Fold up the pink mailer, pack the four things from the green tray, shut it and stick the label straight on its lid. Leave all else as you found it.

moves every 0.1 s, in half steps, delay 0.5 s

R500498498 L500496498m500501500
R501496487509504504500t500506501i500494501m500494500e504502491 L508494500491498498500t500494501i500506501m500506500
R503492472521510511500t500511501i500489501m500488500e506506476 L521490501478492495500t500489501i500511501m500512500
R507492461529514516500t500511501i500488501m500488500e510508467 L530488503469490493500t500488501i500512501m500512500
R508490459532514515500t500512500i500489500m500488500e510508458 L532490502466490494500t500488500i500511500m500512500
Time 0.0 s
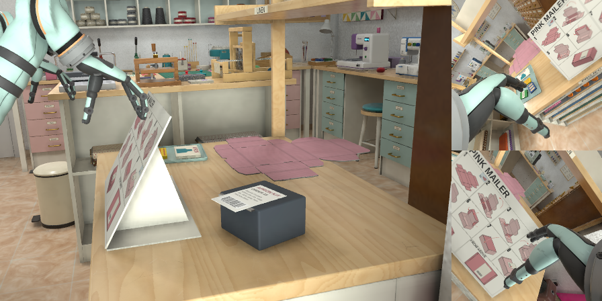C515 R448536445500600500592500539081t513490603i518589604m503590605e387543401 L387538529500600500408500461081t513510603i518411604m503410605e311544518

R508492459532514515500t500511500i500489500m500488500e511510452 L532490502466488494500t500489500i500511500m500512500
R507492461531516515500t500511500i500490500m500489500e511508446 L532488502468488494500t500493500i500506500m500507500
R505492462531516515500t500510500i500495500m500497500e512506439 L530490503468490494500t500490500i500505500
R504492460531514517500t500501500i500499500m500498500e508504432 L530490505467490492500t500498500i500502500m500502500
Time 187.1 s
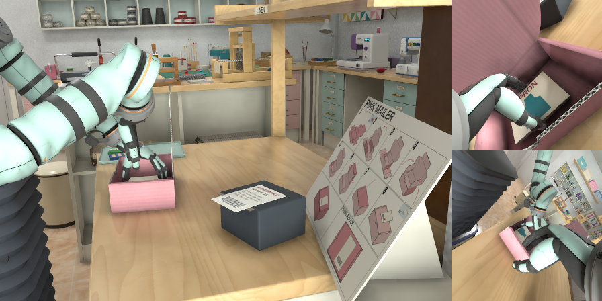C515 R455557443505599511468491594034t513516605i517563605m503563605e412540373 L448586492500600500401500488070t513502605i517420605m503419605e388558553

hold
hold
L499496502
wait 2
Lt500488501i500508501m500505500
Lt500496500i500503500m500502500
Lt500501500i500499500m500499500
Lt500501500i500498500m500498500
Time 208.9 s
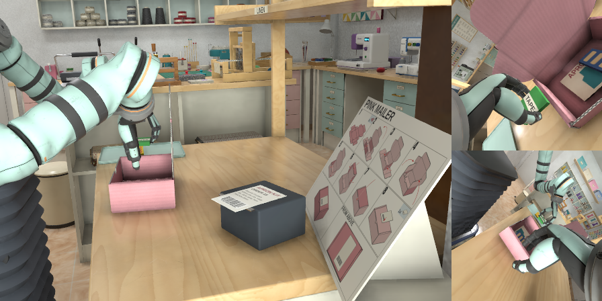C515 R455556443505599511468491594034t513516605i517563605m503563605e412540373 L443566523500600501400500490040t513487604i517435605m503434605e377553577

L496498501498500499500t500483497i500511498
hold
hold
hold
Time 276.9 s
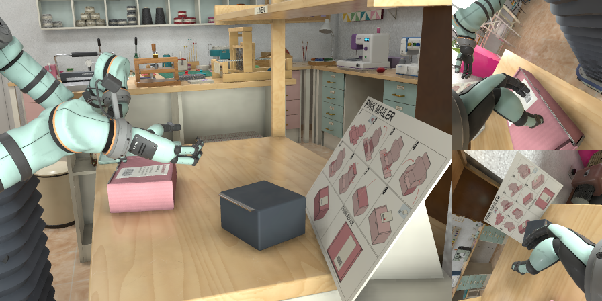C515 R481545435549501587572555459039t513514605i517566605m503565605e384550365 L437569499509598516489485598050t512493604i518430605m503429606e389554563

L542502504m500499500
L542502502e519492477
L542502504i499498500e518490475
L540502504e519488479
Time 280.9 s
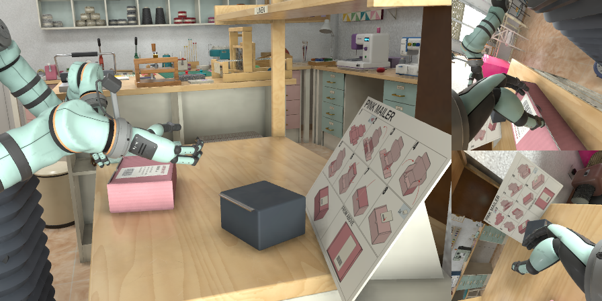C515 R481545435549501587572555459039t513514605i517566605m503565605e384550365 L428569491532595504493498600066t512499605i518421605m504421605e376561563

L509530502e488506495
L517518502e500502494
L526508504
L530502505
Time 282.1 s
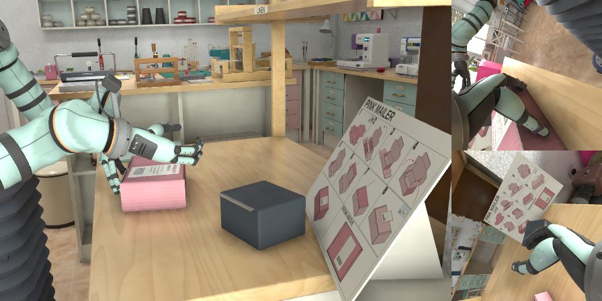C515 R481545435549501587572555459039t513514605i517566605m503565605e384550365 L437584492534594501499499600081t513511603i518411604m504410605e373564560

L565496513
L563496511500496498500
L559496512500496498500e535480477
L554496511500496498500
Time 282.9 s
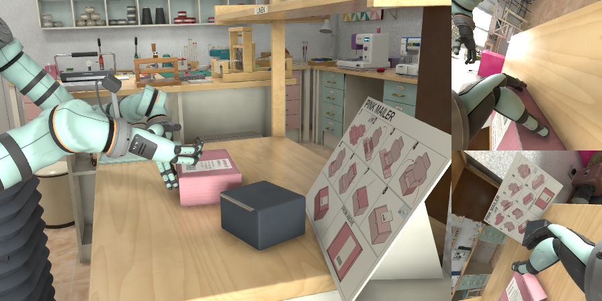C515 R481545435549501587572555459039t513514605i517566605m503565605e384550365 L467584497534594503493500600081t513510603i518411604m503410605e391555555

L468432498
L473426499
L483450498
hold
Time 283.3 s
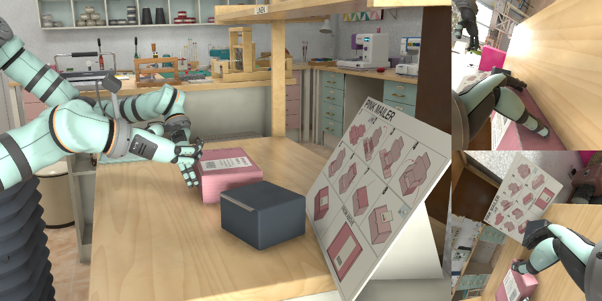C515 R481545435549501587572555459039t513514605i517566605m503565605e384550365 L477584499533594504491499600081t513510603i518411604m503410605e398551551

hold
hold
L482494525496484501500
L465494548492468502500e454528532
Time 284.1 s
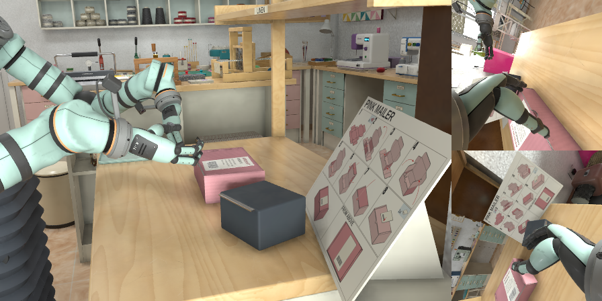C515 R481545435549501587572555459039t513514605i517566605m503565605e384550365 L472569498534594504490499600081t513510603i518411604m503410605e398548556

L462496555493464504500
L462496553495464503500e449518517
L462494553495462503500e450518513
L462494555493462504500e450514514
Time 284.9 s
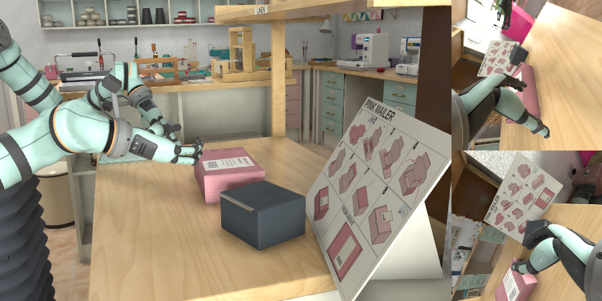C515 R481545435549501587572555459039t513514605i517566605m503565605e384550365 L455568522526596511440508579081t513510603i518411604m503410605e375558570

L462494555495464503500
L462496555495464503500e456508498
L459502560495462503500e451510496
L456508564493462504500e446506497
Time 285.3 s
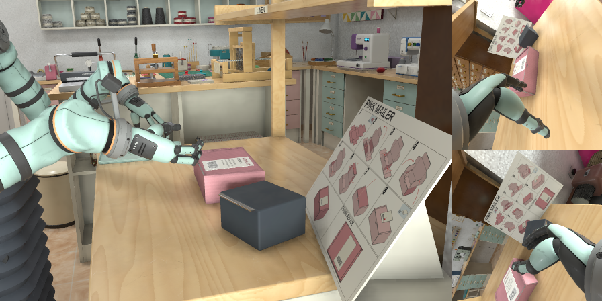C515 R481545435549501587572555459039t513514605i517566605m503565605e384550365 L447567534520597512419510558081t513510603i518411604m503410605e363561573

L455512567493462504500
L455514569495462503500
L453514569495464503500
L454514571495464503500
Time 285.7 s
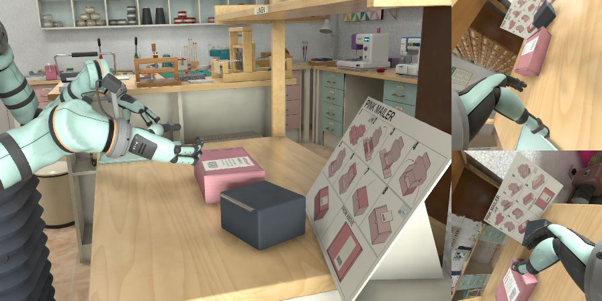C515 R481545435549501587572555459039t513514605i517566605m503565605e384550365 L438566546515598512406511532081t513510603i518411604m503410605e352562574

L453516569495462503500
L453516569495462503500
L453514569495462503500e461500483
L454514571495464503500e467500482
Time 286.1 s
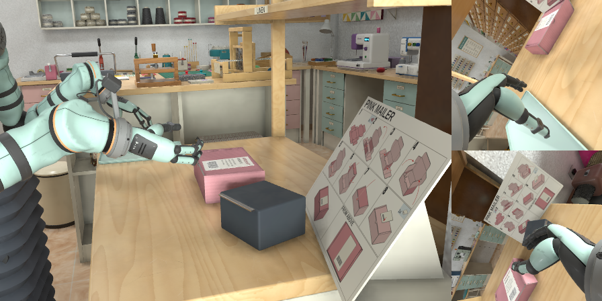C515 R481545435549501587573555459039t513514605i517566605m503565605e384550365 L428569561510599510400509503081t513510603i518411604m503410605e339563573

L454516571495464503500
L451516570495462503500
L451516570495462503500
L456514564495466503500
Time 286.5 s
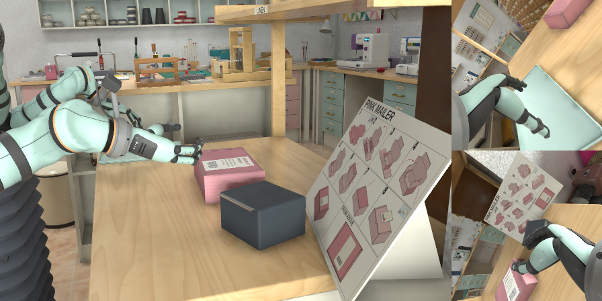C515 R481545435549501587572555459039t513514605i517566605m503565605e384550365 L418573576505600507404507474081t513510603i518411604m503410605e327562572

L473508540497478503500
L491502513
hold
hold
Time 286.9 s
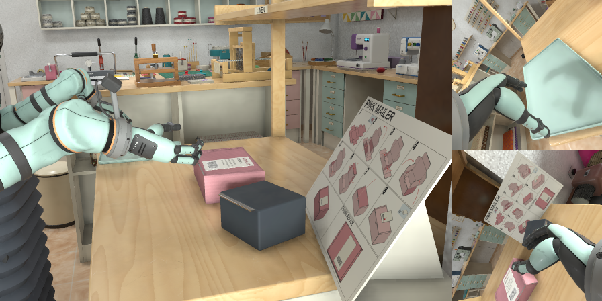C515 R481545435549501587572555459039t513514605i517566605m503565605e384550365 L407576592501600503415502447081t513510603i518411604m503410605e319562568

hold
hold
hold
L501498498
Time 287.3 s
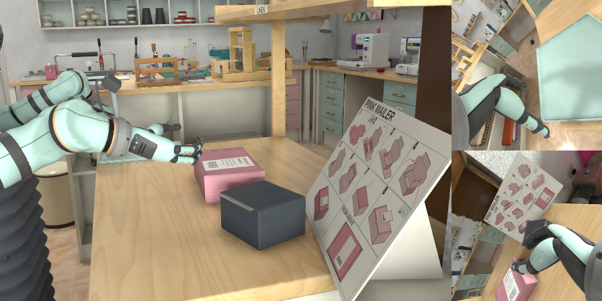C515 R481545435549501587572555459039t513514605i517566605m503565605e384550365 L401579601500600500425499434081t513510603i518411604m503410605e317561567

hold
hold
hold
L498522500
L500544498
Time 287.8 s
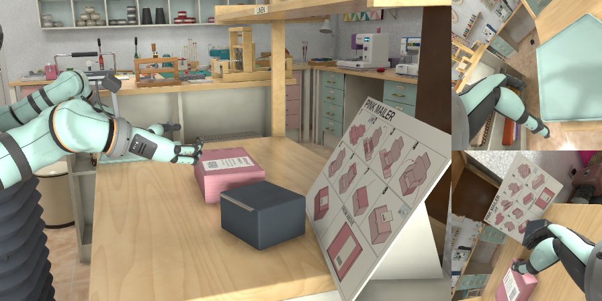C515 R481545435549501587572555459039t513514605i517566605m503565605e384550365 L401579601499600500425499434081t513510603i518411604m503410605e317561567

L501540496
L505528495
L511516493
L516506490
L522500488500502500500
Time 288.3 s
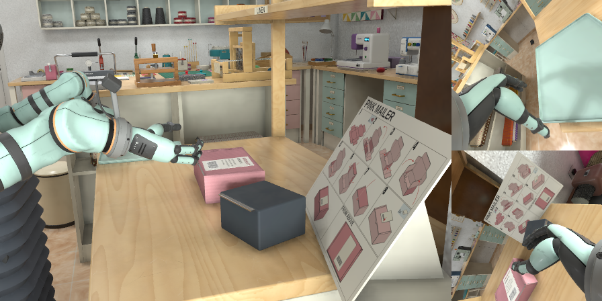C515 R481545435549501587572555459039t513514605i517566605m503565605e384550365 L402581600499600500425499434081t513510603i518411604m503410605e317562566

L526498487
L528496487500502500500
L531496484t501500500
L535498483500502498500
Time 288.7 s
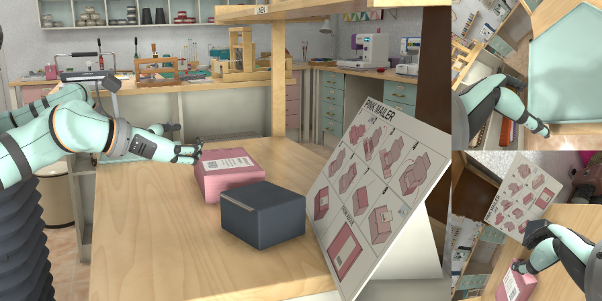C515 R481545435549501587572555459039t513514605i517566605m503565605e384550365 L403588599499600500425499434081t513510603i518411604m503410605e317563564

L535498483
L535496483500502500500
L535496485500504500500
L535498485
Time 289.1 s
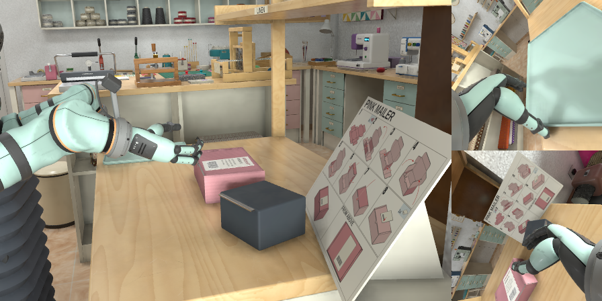C515 R481545435549501587572555458039t513514605i517566605m503565605e385550365 L409589597499600500424499435081t512511603i518411604m503410605e323565564

L531494484
L515474492
L500450500
L498428500
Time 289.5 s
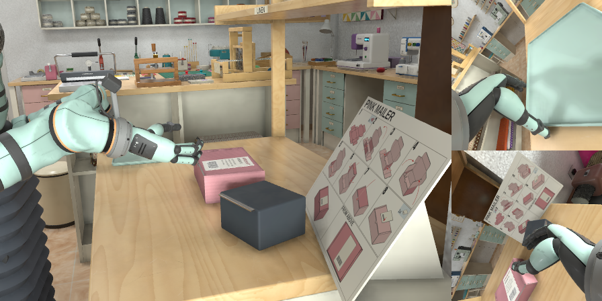C515 R481545435549501587572555459039t513514605i517566605m503565605e384550365 L417589593499600500423499436081t513511603i518411604m503410605e331567563

L501420498500502500500
L501448498
L500480500
hold
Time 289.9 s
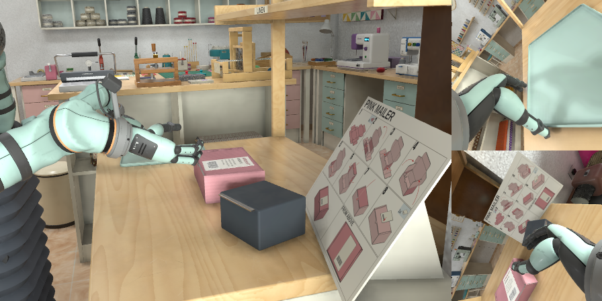C515 R481545435549501587572555459039t513514605i517566605m503565605e384550365 L424586590499600500422499437081t513511603i518411604m503410605e337568563

L498498500
R498488500 L502496500498498499500t500492501i500503501m500503500
R507454502 L514482497484496496500t500487501i500508501m500509500
R516422504e544486503 L527468493473494492500t500484501i500511501m500513500
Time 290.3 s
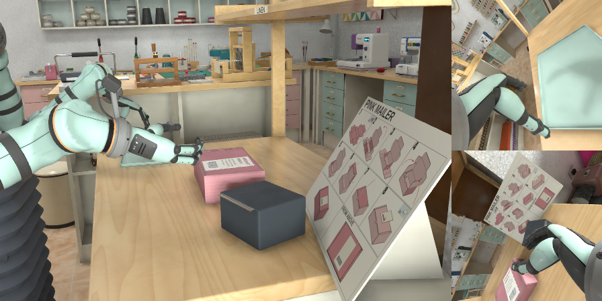C515 R481545435549501587572555459039t513514605i517566605m503565605e384550365 L424573590500600500422500438081t513511603i518411604m503410605e344568564

R511442503e531496509 L533464492467492490500t499487500i500512500m500513500
R502478501 L535462491467492490500t499488500i500511500m500512500
L533460492467492490500t500494500i500511500m500512500e553488505
L531460490467492490500t500495500i500505500m500505500
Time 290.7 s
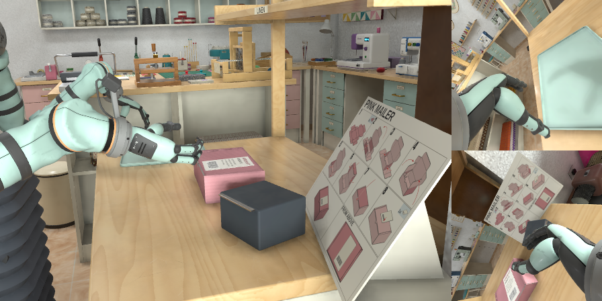C515 R481544435549501587572555459039t513514605i517566605m503565605e385550365 L424572590500600499422499437081t513509604i518411604m503411605e345568564

L531462490467494490500i500505500m500505500
L533464492467494490500t500496500i500501500m501500500
L533462492466492488500t501489498i500506499m500503499
L533462490466492488500t500498500i500502500m500501500
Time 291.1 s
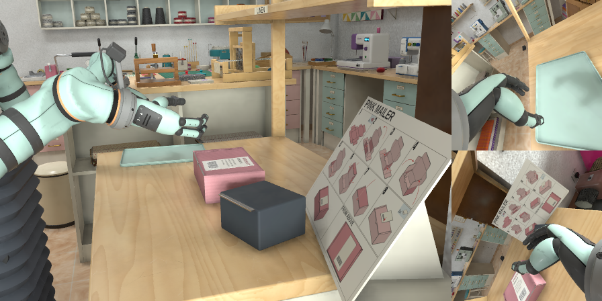C515 R484534436549501587572555458039t513514605i517566605m503565605e391548366 L432565588507597476425489434053t513492604i518426605m503426605e358567563

L533464490467492490500t500503500
L531464490467492490500e533486498
L533464490467492490500i500499500e533488494
L533464490467492490500e530488495
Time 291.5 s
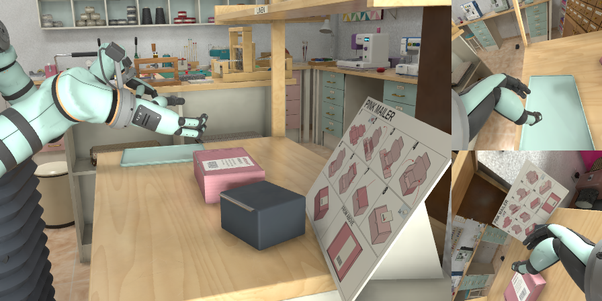C515 R483533436549501587572555459039t513514605i517566605m503565605e391548366 L440557585516586452427478435041t513487604i518433606m503433605e367564565

L533464490466492488500e529490491
L532466488466492488500e528490487
L532464488467492490500e527492485
L532464488467492490500e529492483
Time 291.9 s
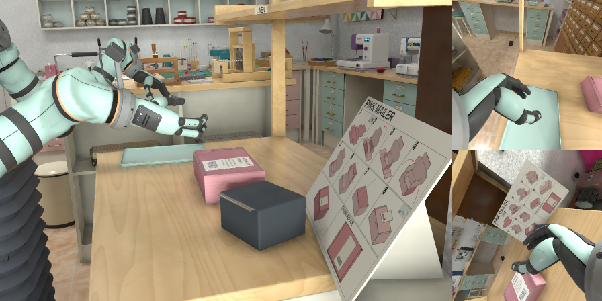C515 R483533436549501587572555459039t513514605i517566605m503565605e391548366 L448549582526569433429467438039t513486604i518435605m503434605e374561566

L532466488467492490500e528492481
L532466488467492490500e527492477
L532466488466490488500
L530468488468492489500
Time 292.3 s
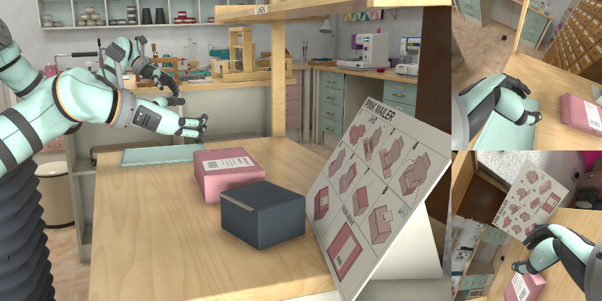C515 R483533436549501587572555459039t513514605i517566605m503565605e390548366 L456541579535547419429457444040t513487604i518434605m503434605e380558565

L518478491480496495500
hold
hold
hold
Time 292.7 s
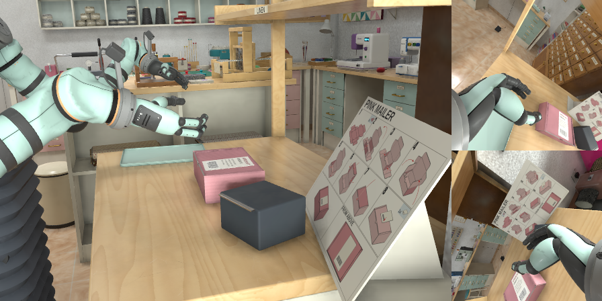C515 R483533436549501587572555459039t513514605i517566605m503565605e391548366 L464533577543522412429449452040t513487604i518434605m503434605e387556561

hold
hold
R500496498
hold
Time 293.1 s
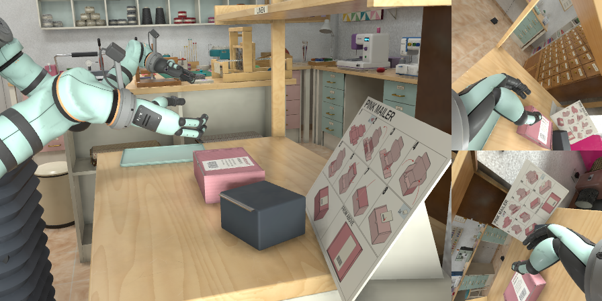C515 R483534436549501587572555459039t513514605i517566605m503565605e390548366 L469528575547506412428445458040t513487604i518434605m503434605e390555558

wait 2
B500498500
B501492501
B503483502
B504474502
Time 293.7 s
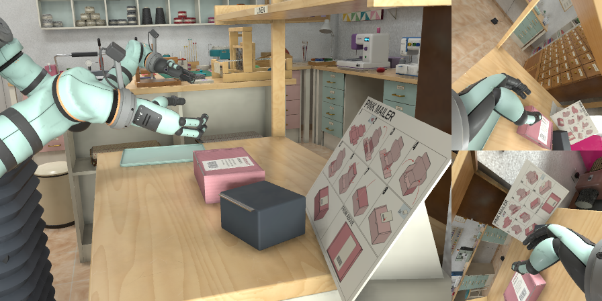C515 R483533436549501587572555459039t513514605i517566605m503565605e391548366 L469528575547506412428445458040t513487604i518434605m503434605e390555558

B505466503
B507458504
B508452504
B508446505
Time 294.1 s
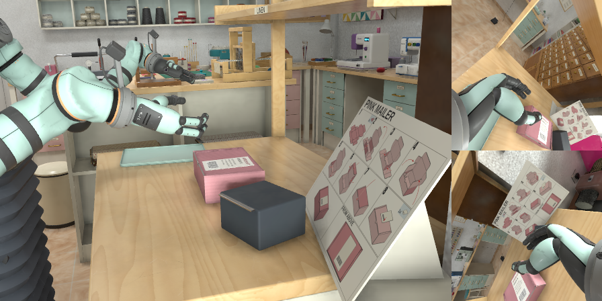C515 R484533435549501587573555458039t513514605i517566605m503565605e391548364 L469528574547506412428445458040t513487604i518434605m503434605e390555557

B509441505
B510437506
B510435506
B511433506
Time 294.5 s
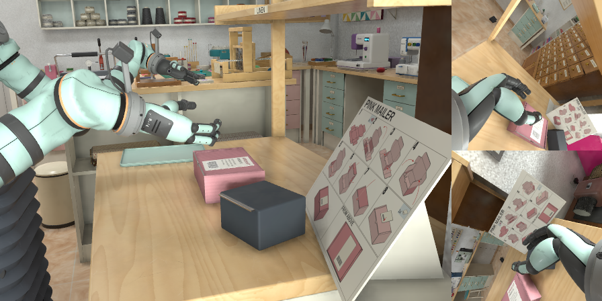C515 R490533419548501588573555459039t513514605i517566605m503565605e397548351 L474528559548506412428445457040t513487604i518434605m503434605e394555543

B511433506
B510434506
B510437506
B510440505
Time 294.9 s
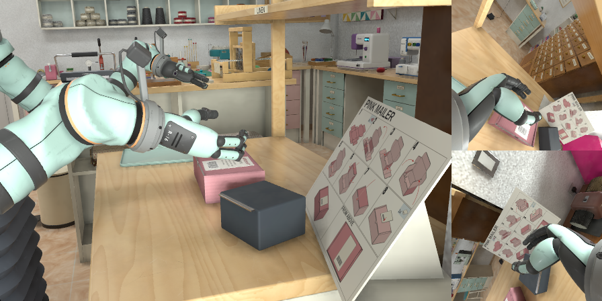C515 R500533397547501589574555461039t513514605i517566605m503565605e408548327 L481528535549506413429445456040t513487604i518434605m503434605e402555519

B509445505
B507451505
B506457504
B506464503
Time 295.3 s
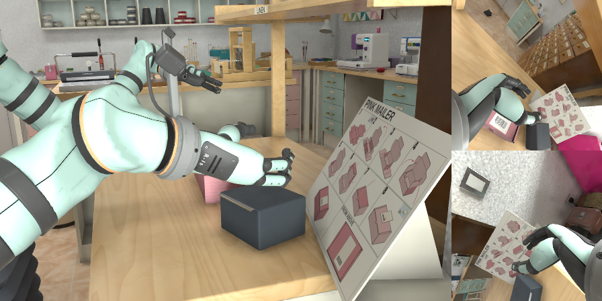C515 R512534371545501589574555462039t513514605i517566605m503565605e421548300 L490528509551506414430445454040t513487604i518434605m503434605e411555492

B504473502
B503482501
B502490501
hold
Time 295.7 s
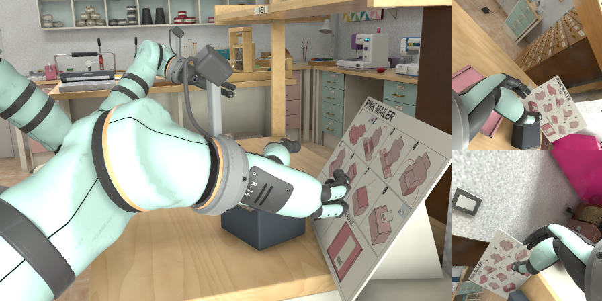C515 R521534351543501590575555463039t513514605i517566605m503565605e432548278 L498528489552506415431445453040t513487604i518434605m503434605e419555470

hold
hold
hold
hold
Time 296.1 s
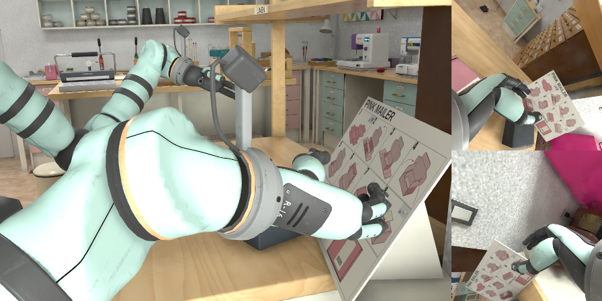C515 R526534341543501590575555464039t513514605i517566605m503565605e438548266 L502528479553506415431445453040t513487604i518434605m503434605e423555458

R500502498e501510506 L500502498e485508516
R498516500e499532515 L498516500e455524550
R499532502e499556521 L497532505e436540576
R499542504500500502500e501568522 L497546505498500500500e435542580
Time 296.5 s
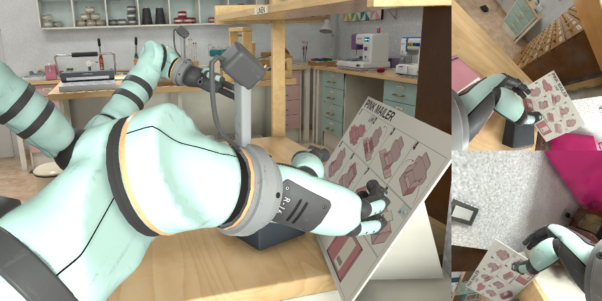C515 R526533342543501590575555464039t513514605i517566605m503565605e438548265 L501528480553506415431445453040t513487604i518434605m503434605e423555457

R500552502e499570521 L499554502e436536576
R500548500e498562515 L500548500e450528564
R498538499e502554510 L498536499e465524552
R498534499e506552509 L496532499e470522547
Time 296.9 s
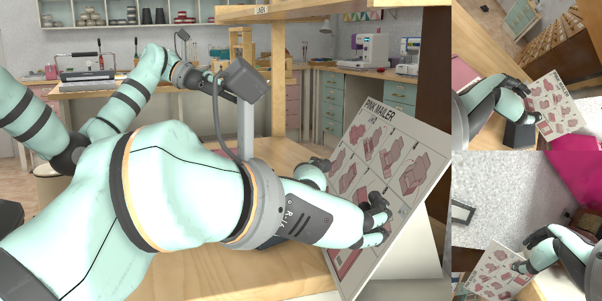C515 R526537341543501590575555464039t513514605i517566605m503565605e437551267 L502531479553507415431445453040t513487604i518434605m503434605e419558462

R498532499e506552509 L496534499e472518546
R498532500e508552506 L496532501e473512548
R496528501500500498500e510552506 L496528501e474504552
R496520499e515548502 L496520499e474494554
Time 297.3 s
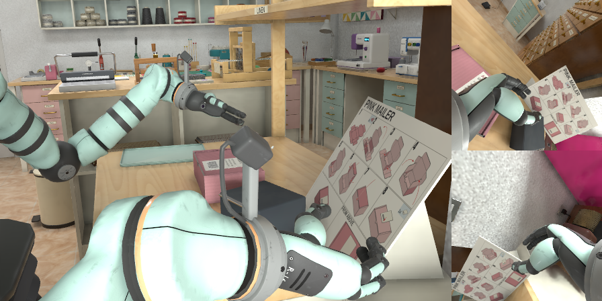C515 R526548342543502590574556464039t513514605i517566605m503565605e437566271 L502543480553507415432444453040t513487604i518434605m503434605e405566478

R495504497501500498500e513532503 L495502497501500498500e477474547
R498494499e505512505 Le486472526
hold
hold
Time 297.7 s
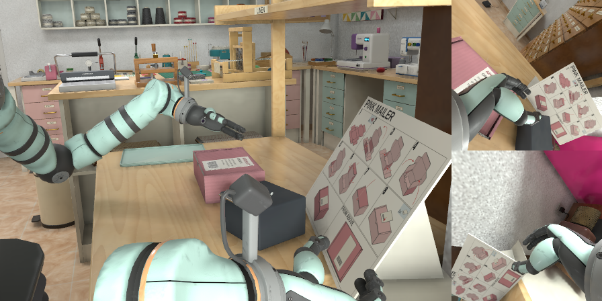C515 R526557342543502590575556464039t513514605i517566605m503565605e437578272 L502551480553506415432444453040t513487604i518434605m503434605e398570489

hold
R535506524504498499500 L543504498498502500500
R572508548509494496500 L585508495
R586510557511492495500 L602512495500502500500
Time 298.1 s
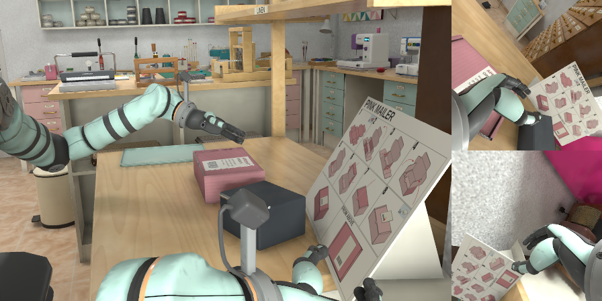C515 R526558342543501590575555464039t513514605i517566605m503565605e440585273 L501552480553506416431445452040t513487604i518434605m503434605e393566499

R584508557511492495500 L599510494500502498500
R579502554509492496500 L595506493498502499500
R574498548507492494500 L595506493e603492458
R546496528503494497500 L596508495500500498500
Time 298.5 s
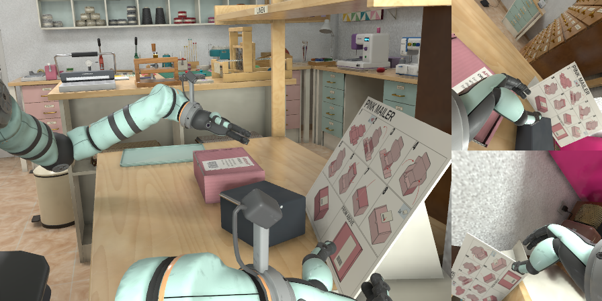C515 R531558346542498591576555466039t513514605i517566605m503565605e442585275 L507553479552505415431445454040t513487604i518434605m503434605e397566498

R515498509 L598512496500502498500
L594510497498502500500
L586508499498502500500
L557506496
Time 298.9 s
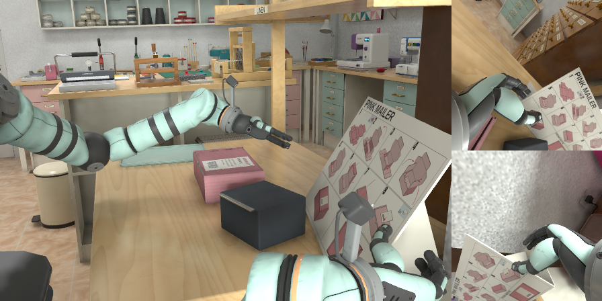C515 R550560359535490593580555476039t513514605i517566605m503565605e457585287 L530556479550504413429444457040t513487604i518434605m503434605e418565493

hold
hold
hold
L498496499
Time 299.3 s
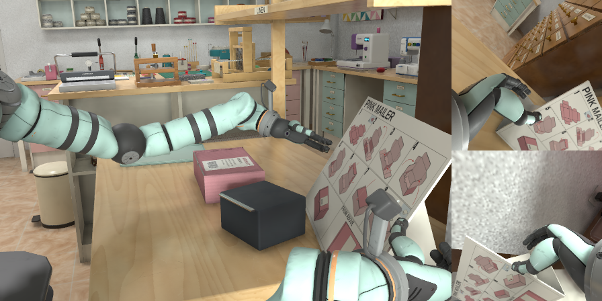C515 R554560361533489594581554478039t513514605i517566605m503565605e462583290 L551559479547502412427444460040t513487604i518434605m503434605e441558483

hold
hold
R498498499
hold
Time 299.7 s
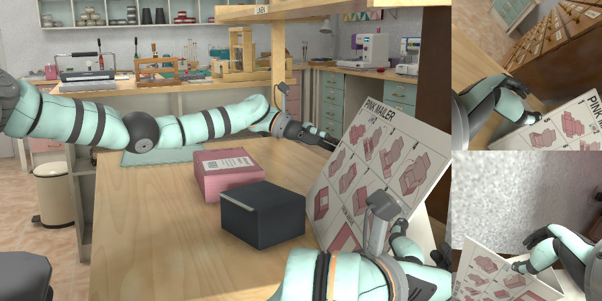C515 R553560361533489594581554478039t513514605i517566605m503565605e462583290 L556560479547502412427444460040t513487604i518434605m503434605e450551477

hold
R500496516t500504500i500498500m500498500 L498496482495508497500t500498500i500502500m500501500
R502496534502498500500t500505500i500495500m500495500 L498496466492516494500t500495500i500505500m500505500
R504496540501496498500m500495500 L499498461490516494500i500505500
R501496539501496498500t500503499i500499500m500499500 L499496463491514496500t500496500i500504500m500505500
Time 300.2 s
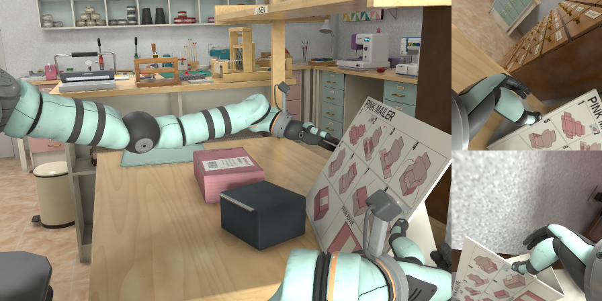C515 R554560361533489594581554478039t513514605i517566605m503565605e462583290 L557560479547502412427444460040t513487604i518434605m503434605e450551477

R500494535t500508498i500497499m500498499 L497494464493512498500t500497500i500503500m500501500
R499496529t500501500i500498500m500499500 L494494467t501488498i500508498m500503499
R499496527 L493496471500502500500t500499500i500501500m500501500
R498496523 L494496477t500493499i500505499m500504500
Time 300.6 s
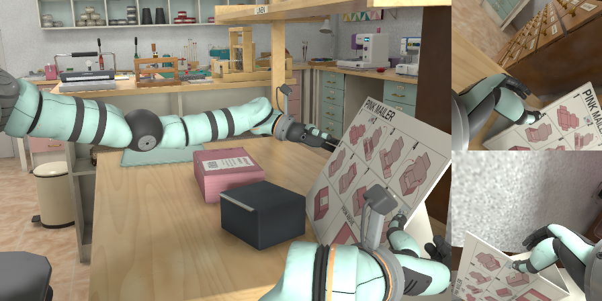C515 R554560366532488594581554479033t513517605i517563605m503562605e463584293 L557560474541497409423445468035t513485604i518437605m503437605e452549475

R497496513 L494496485t499505501i500496501m500499501
hold
Lm500498500
Li500499500
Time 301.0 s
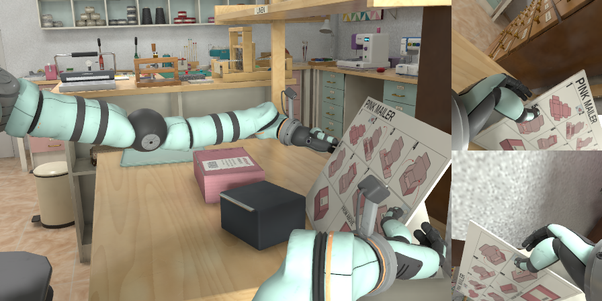C515 R555560373531487594582554481026t513521604i517560605m503560605e465584299 L557560467534493406420445475023t513477604i518444604m503441605e455548472

hold
hold
L493496498
L491494496
